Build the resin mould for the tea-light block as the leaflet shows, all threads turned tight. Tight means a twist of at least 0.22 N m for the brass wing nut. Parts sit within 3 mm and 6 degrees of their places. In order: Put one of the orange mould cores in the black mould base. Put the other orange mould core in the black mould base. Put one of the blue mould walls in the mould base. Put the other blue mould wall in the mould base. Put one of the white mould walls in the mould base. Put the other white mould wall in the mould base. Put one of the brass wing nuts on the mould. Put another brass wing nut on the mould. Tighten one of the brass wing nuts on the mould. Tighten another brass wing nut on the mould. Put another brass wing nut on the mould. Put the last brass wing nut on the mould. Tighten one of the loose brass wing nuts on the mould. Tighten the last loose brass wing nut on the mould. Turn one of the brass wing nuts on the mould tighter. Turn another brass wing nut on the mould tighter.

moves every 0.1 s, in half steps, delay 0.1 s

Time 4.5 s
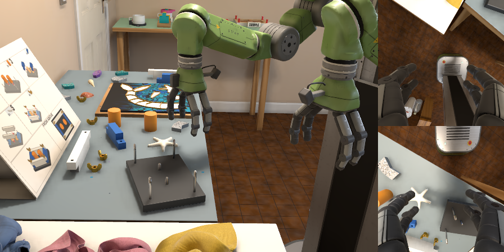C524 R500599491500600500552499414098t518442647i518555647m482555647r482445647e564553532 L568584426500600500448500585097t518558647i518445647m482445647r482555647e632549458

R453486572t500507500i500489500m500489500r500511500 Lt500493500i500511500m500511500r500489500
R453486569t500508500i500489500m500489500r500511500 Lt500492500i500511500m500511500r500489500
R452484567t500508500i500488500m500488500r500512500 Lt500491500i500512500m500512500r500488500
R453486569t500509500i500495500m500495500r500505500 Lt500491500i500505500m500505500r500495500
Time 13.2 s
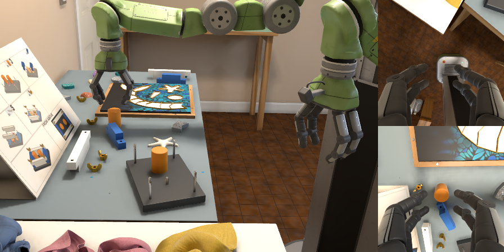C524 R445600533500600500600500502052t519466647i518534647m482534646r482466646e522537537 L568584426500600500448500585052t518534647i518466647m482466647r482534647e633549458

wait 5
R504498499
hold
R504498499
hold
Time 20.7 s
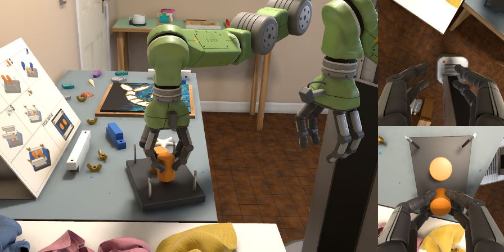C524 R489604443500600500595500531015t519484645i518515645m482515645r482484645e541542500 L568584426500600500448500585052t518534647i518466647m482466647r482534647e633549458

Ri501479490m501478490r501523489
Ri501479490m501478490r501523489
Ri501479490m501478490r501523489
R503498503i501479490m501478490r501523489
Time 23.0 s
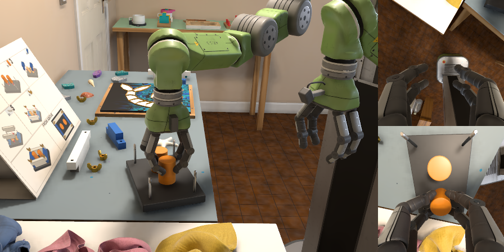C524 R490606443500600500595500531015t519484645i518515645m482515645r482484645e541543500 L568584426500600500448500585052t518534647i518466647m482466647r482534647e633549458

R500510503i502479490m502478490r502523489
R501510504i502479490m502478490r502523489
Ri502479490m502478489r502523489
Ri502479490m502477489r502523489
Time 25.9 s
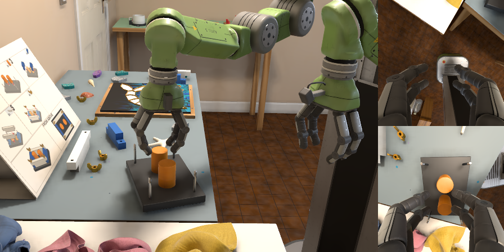C524 R483597453494600498594506533042t518471647i518529647m482529647r482471647e542543506 L568584426500600500448500585052t518534647i518466647m482466647r482534647e633549458

R434498617495494517500
R433498616495494517500
R434496614495492517500
R434498614495492517500
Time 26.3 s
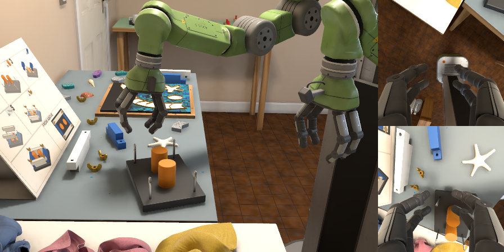C524 R469596477483598493591518537042t518471647i518529647m482529647r482471647e545547519 L568584426500600500448500585052t518534647i518466647m482466647r482534647e633549458

R436498616495494517500
R437500612495494517500e498508542
R441506604495494514500e494504538
R452514587497496511500
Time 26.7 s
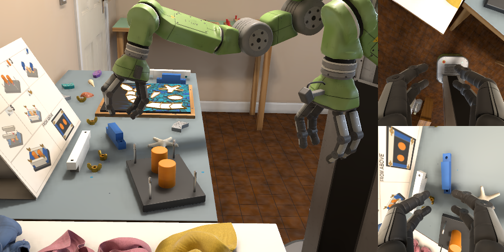C524 R455596501473595487586530541042t518471647i518529647m482529647r482471647e545550529 L568584426500600500448500585052t518534647i518466647m482466647r482534647e633549458

R467518557499498507500
R484516529
R496512510500500503500
R500506503
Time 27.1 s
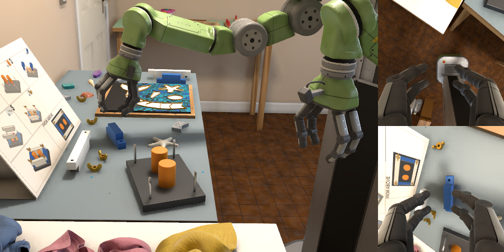C524 R448599511470594485584534542042t518471647i518529647m482529647r482471647e543551534 L568584426500600500448500585052t518534647i518466647m482466647r482534647e633549458

hold
hold
R503500500
hold
hold
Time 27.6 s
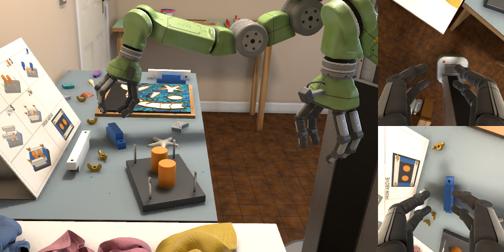C524 R448600511469594485584535542042t518471647i518529647m482529647r482471647e543552534 L568584426500600500448500585052t518534647i518466647m482466647r482534647e633549458

hold
hold
hold
R504498499
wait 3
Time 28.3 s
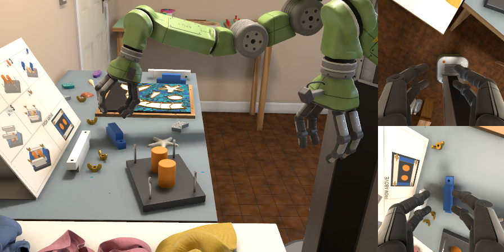C524 R448600511469594485584535542042t518471647i518529647m482529647r482471647e544552534 L568584426500600500448500585052t518534647i518466647m482466647r482534647e633549458

R505506491t500501500i500498500m500498500r500502500e500514497
R510516484
R512528481
R511534483
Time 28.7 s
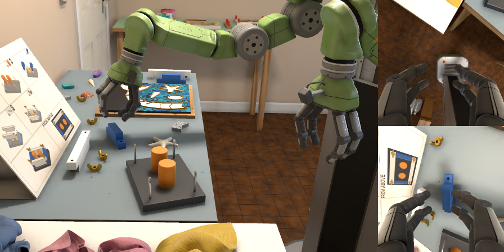C524 R449603509469594485584535542040t518472647i518528647m482528647r482472647e544554534 L568584426500600500448500585052t518534647i518466647m482466647r482534647e633549458

R508542489
R504540496
R503532500
R501522501
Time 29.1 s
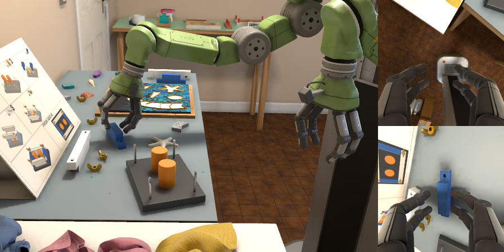C524 R451611507469594485584534542039t518472647i518527647m482527647r482473647e545557533 L568584426500600500448500585052t518534647i518466647m482466647r482534647e633549458

R501510501500500500500
hold
R503500500
hold
Rt500503500i500497500m500496500r500503500
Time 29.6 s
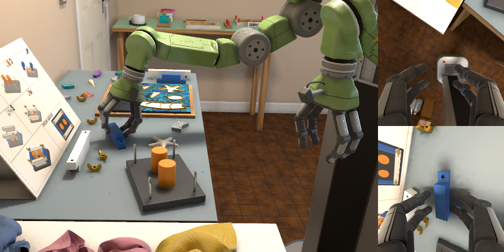C524 R450614507469594485584534542039t518472647i518527647m482527647r482473647e545558533 L568584426500600500448500585052t518534647i518466647m482466647r482534647e633549458

Rt500509500i500491500m500491500r500509500
Rt500512500i500488500m500487500r500512500
Rt500512500i500488500m500488500r500512500
Rt500505498i500493497m500492497r500507497
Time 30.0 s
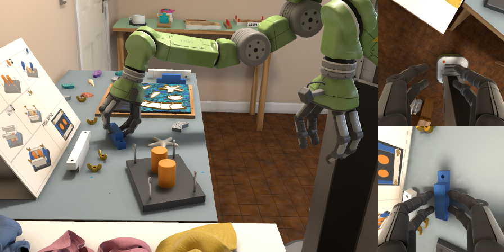C524 R450614507469594485584534542024t518480647i518520647m482520647r482480647e545558533 L568584426500600500448500585052t518534647i518466647m482466647r482534647e633549458

Rt500510495i500484493m500484492r500516493
Rt500516492i500475488m500474487r500524488
Rt500516492i500475488m500474487r500524488
R501492501500498500500t500515493r500523489
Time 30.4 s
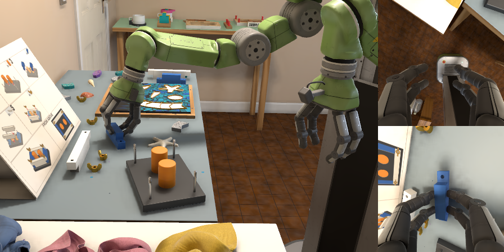C524 R451614507469594485584534542018t518484646i518518646m482517647r482483646e545558533 L568584426500600500448500585052t518534647i518466647m482466647r482534647e633549458

R503470500500492500500r500522490
R506446494501482499500i500475488
R522428474503454497500t500514494
R541422451503428494500
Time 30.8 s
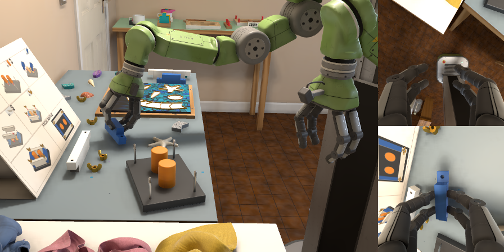C524 R451608507470594484582534547017t518484645i518518646m482517647r482484645e545556533 L568584426500600500448500585052t518534647i518466647m482466647r482534647e633549458

R557436430506414494500
R565456418506408494500
R568470415507404496500
R569470414507404496500
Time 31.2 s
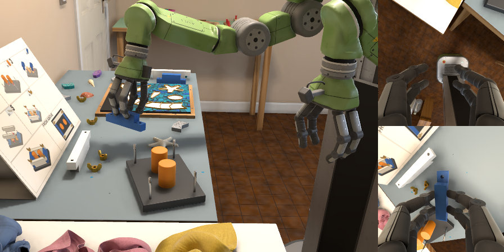C524 R461596494486596475545529585017t518484645i518518646m482517647r482484645e543549530 L568584426500600500448500585052t518534647i518466647m482466647r482534647e633549458

R570472412507410498500
R568476415506418500500
R554488432504440499500
R536498457501466499500
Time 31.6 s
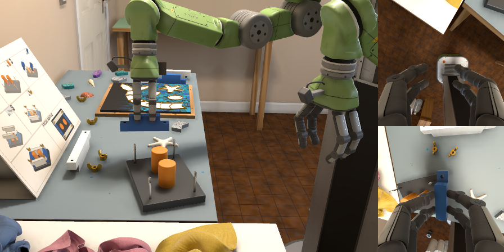C524 R476591476503597477485524596017t518484645i518518646m482517647r482484645e543543524 L568584426500600500448500585052t518534647i518466647m482466647r482534647e633549458

R519506480500486500500
R508506494
R503504500
Ri500474487m500474487r500521491
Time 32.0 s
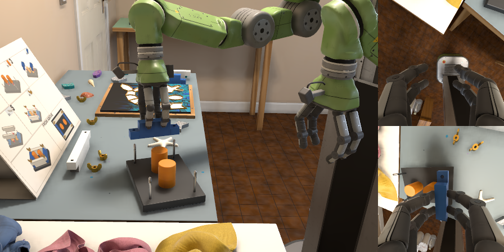C524 R481592470507597479470522593017t518484645i518518646m482517647r482484645e543542521 L568584426500600500448500585052t518534647i518466647m482466647r482534647e633549458

hold
hold
R503500500
R503506500503498500500
R503510500
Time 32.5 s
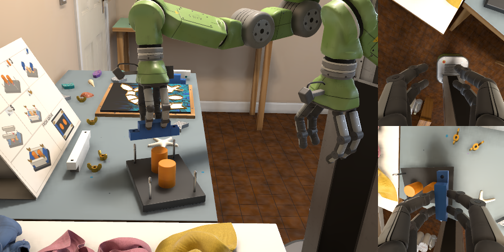C524 R481592470507597478470523593017t518484645i518517646m482517646r482484645e543543521 L568584426500600500448500585052t518534647i518466647m482466647r482534647e633549458

R501510499504500501500
R501510499
R503508500
R503508500
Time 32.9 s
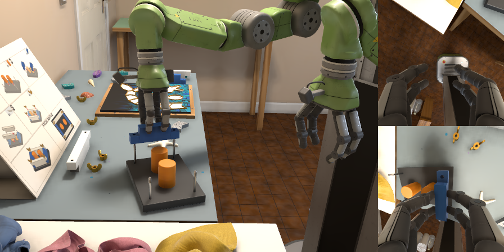C524 R481595469507598481469520593017t518484645i518517646m482517646r482484645e543543520 L568584426500600500448500585052t518534647i518466647m482466647r482534647e633549458

R501510501
R501510501
R501510501
R501508501
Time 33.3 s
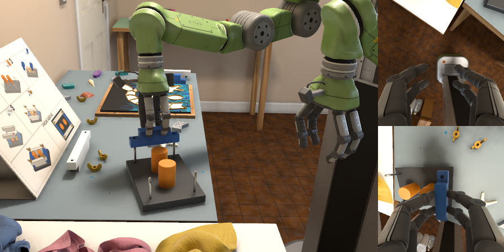C524 R481597469506598481469520593017t518484645i518517646m482517646r482484645e543544520 L568584426500600500448500585052t518534647i518466647m482466647r482534647e633549458

R501508501
R501508501
R501510501
R501510501
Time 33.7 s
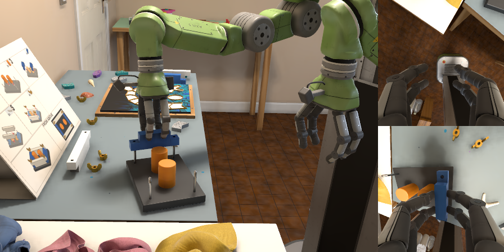C524 R481599469506598481469520593017t518484645i518517646m482517646r482484645e543545520 L568584426500600500448500585052t518534647i518466647m482466647r482534647e633549458

R501510501t500513495m500473487r500520492
R501510501
R501510501
R503510500
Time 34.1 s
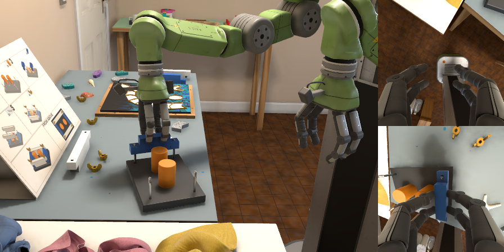C524 R481602469507598481469520593017t518484645i518517646m482517646r482484645e543546520 L568584426500600500448500585052t518534647i518466647m482466647r482534647e633549458

R503508500
R501508501
R500510503
R501510504
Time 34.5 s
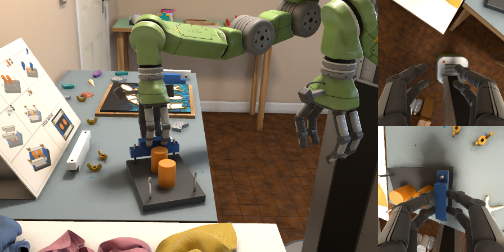C524 R481604469507598481469520593017t518484645i518517646m482517646r482483645e543547520 L568584426500600500448500585052t518534647i518466647m482466647r482534647e633549458

R503510503497500500500
R503510503
R500510503496500499500
R500508503
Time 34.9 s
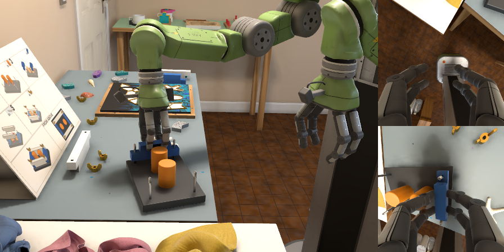C524 R481606470507598480469521593017t518484646i518517646m482517646r482483645e544548521 L568584426500600500448500585052t518534647i518466647m482466647r482534647e633549458

R501508501
R501508501
hold
R501500501
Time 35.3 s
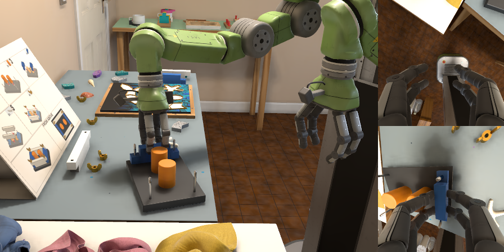C524 R481608470507597478469523592017t518484646i518517646m482517646r482483645e543549521 L568584426500600500448500585052t518534647i518466647m482466647r482534647e633549458

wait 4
R500498503
hold
hold
Rt500507497i500487494m500486494r500511496
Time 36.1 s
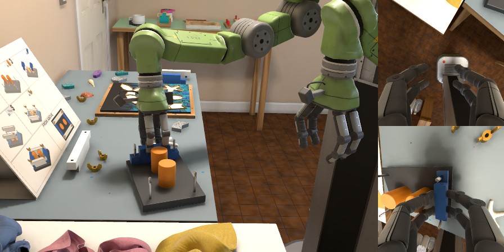C524 R481609470507597478469523592017t518484646i518517646m482516646r482483645e543549521 L568584426500600500448500585052t518534647i518466647m482466647r482534647e633549458

Rt500501500i500500501m500499500r500501500
Rt500499500i500501500m500501500r500499500
Rt500499500i500502500m500502500r500499500
Rt500498499i500502499m500502499r500499499
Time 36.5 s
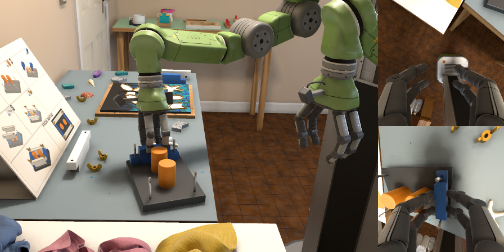C524 R480609470507597478469523592021t518482646i518519647m482518647r482481646e543549521 L568584426500600500448500585052t518534647i518466647m482466647r482534647e633549458

R501498501t500498500i500502500m500502500r500498500
Rt500492500i500507500m500508500r500492500
Rt500493501i500507501r500490501
Ri500506500m500506500r500490501
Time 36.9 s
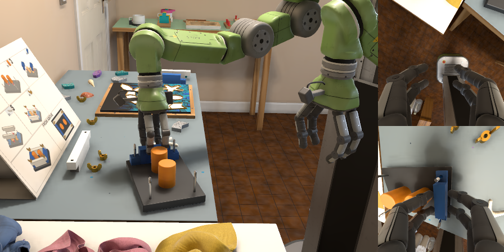C524 R480608470507597479469523592031t518476646i518523646m482523647r482477646e543549521 L568584426500600500448500585052t518534647i518466647m482466647r482534647e633549458

Rr500492500
Rt500499500r500494500
R501498501
R500484503r500496501
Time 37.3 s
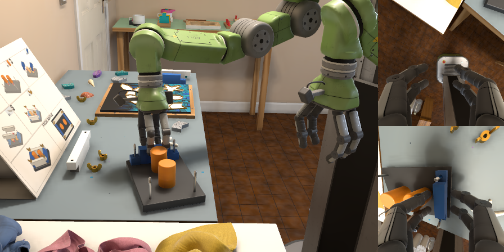C524 R480608470507597478469523592038t518473646i518527646m482527647r482471646e543549521 L568584426500600500448500585052t518534647i518466647m482466647r482534647e633549458

R500460506r500497501
R501446528r500501501
R503446566r500504500
R506462600
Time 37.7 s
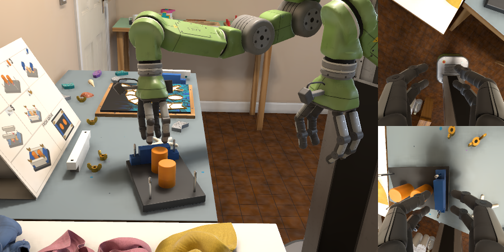C524 R480601474507597478469523592039t518473646i518527646m482527647r482468647e544547522 L568584426500600500448500585052t518534647i518466647m482466647r482534647e633549458

R508482624
R510496634r500502500
R508500636e528508543
R508498636e522512538
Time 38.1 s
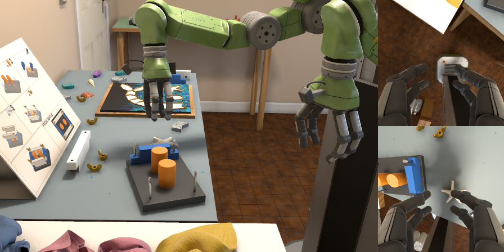C524 R481597499507597478469523592039t518473646i518527646m482527647r482472647e550546532 L568584426500600500448500585052t518534647i518466647m482466647r482534647e633549458

R510498634e518508534
R510498634501502499500
R510500634501506499500
R511500633501524499500e510504530
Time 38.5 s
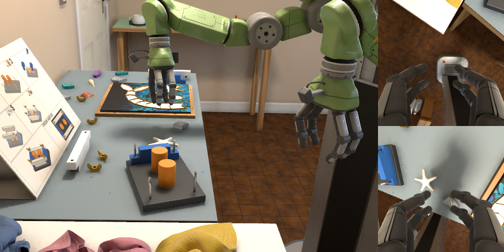C524 R483596527506597477471524593039t518473646i518527646m482527647r482473647e555547539 L568584426500600500448500585052t518534647i518466647m482466647r482534647e632549458

R512500626501554499500
R511500616500578500500
R511498607499588499500
R510500599499590499500
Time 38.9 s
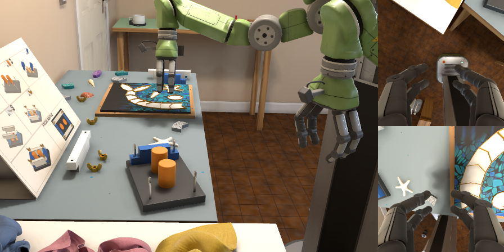C524 R484596552497597475510525596039t518473646i518527646m482527647r482473647e558549545 L568584426500600500448500585052t518534647i518466647m482466647r482534647e632549458

R509498592499590501500
R509498589499590501500
R510498587499590501500
R509498583500590503500
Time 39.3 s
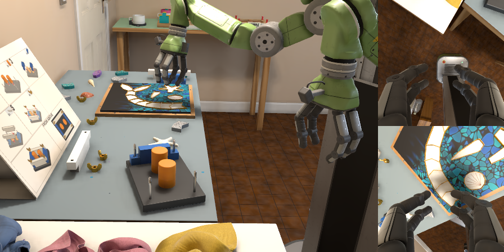C524 R485596571482596480566527570039t518473646i518527646m482527647r482473647e562555548 L568584426500600500448500585052t518534647i518466647m482466647r482534647e632549458

R509500580500590503500
R507498582500590503500
R507498582500590503500
R507498579501590501500
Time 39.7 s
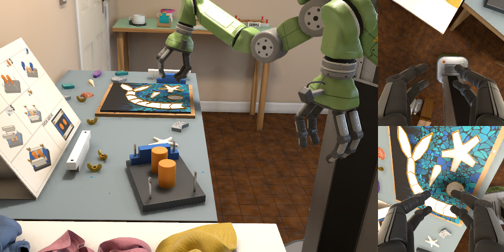C524 R487596589472596495594529516039t518473646i518527646m482527647r482473647e564560549 L568584426500600500448500585052t518534647i518466647m482466647r482534647e632549458

R507498579501590501500
R506498581503590503500
R504498582503590503500
R504496585503590503500
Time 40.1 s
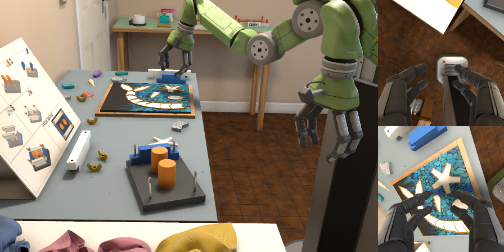C524 R488596606473595514585530456039t518473646i518527646m482527647r482473647e562562552 L568584426500600500448500585052t518534647i518466647m482466647r482534647e632549458

R505496588503592503500
R505498590504592501500
R503498595504590501500
R505502596504586501500
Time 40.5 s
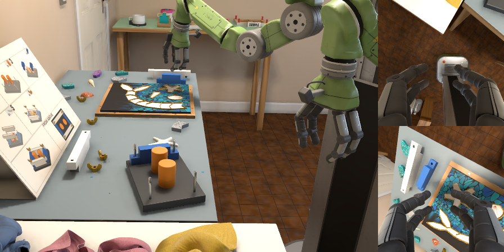C524 R489596625486595529540532414039t518473646i518527646m482527647r482473647e554562559 L568584426500600500448500585052t518534647i518466647m482466647r482534647e632549458

R505508596504578501500
R504512579503556500500
R505516552503528500500
R505516524
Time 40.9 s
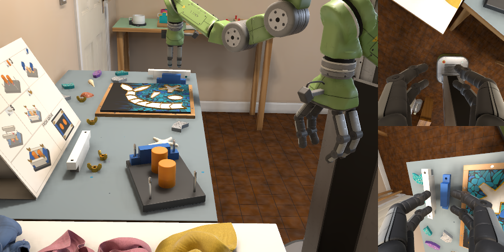C524 R489598645502594534495534406039t518473646i518527646m482527647r482473647e543557572 L568584426500600500448500585052t518534647i518466647m482466647r482534647e632549458

R503510508
R504504501
R503504500
hold
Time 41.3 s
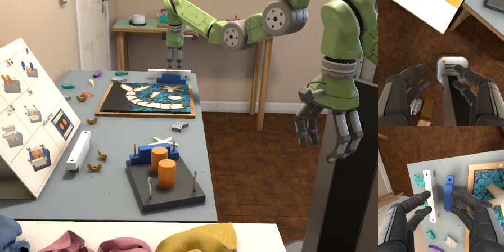C524 R490600646502594535495535406039t518473646i518527646m482527647r482473647e543557572 L568584426500600500448500585052t518534647i518466647m482466647r482534647e632549458

hold
hold
hold
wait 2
R503498497
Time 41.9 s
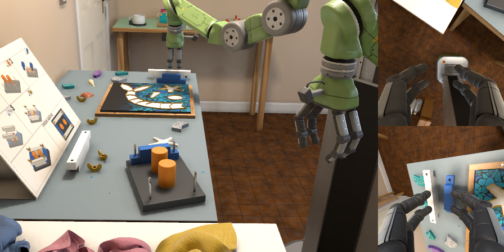C524 R490600646502594535495535406039t518473646i518527646m482527647r482473647e543557572 L568584426500600500448500585052t518534647i518466647m482466647r482534647e632549458

R504498496
hold
hold
hold
R493506499
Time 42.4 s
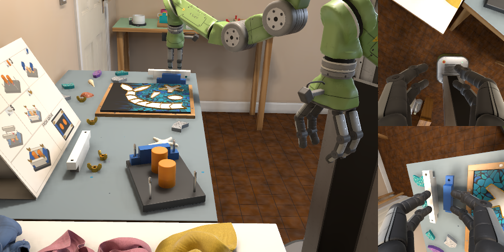C524 R490600646502594535495535406039t518473646i518527646m482527647r482473647e544557572 L568584426500600500448500585052t518534647i518466647m482466647r482534647e632549458

R484516499
R480528498
R483536498499500501500
R491542497
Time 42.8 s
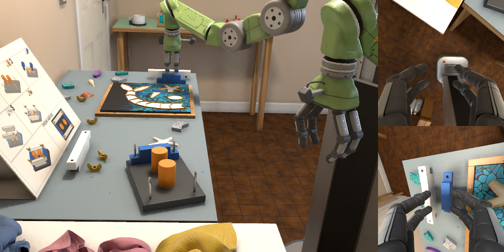C524 R487605646502594534495534406039t518473646i518527646m482527647r482473647e542558572 L568584426500600500448500585052t518534647i518466647m482466647r482534647e632549458

R499540499
R501532499
R501520499
hold
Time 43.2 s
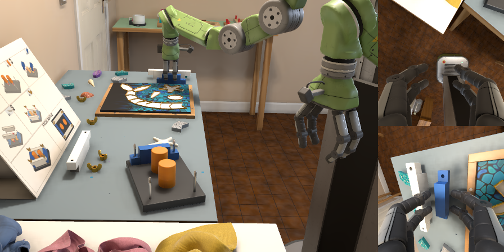C524 R485613645502594534495534406039t518473646i518527646m482527647r482473647e541559572 L568584426500600500448500585052t518534647i518466647m482466647r482534647e632549458

R503502500
hold
hold
Rt500502500i500498500m500497500r500503500
Rt500508500i500492500m500492500r500509500
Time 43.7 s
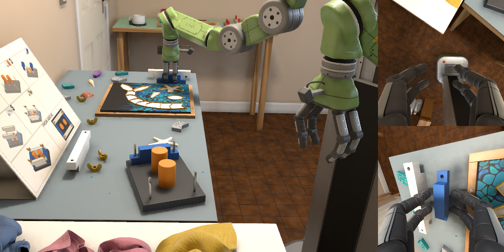C524 R486614645502594534495534406039t518473646i518527646m482527647r482473647e542560572 L568584426500600500448500585052t518534647i518466647m482466647r482534647e632549458

Rt500512500i500489500m500488500r500513500
Rt500512500i500489500m500488500r500512500
Rt500503499i500495499m500494498r500506498
Rt500508496i500486494m500485494r500515493
